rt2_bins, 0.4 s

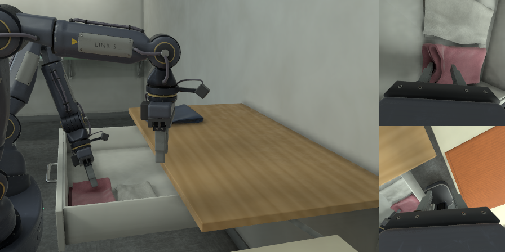R 460 -284 1052, 0 0 -100, -34 -94 0, 50. L 336 188 778, 24 -41 -88, 0 -91 43, 45. Base. Camera 267 -1079 1354, 29 91 -28, 95 -30 3

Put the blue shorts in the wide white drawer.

0 128 128 128 128 128 128 140 128 135 127 128 128 128 152 128 128 128
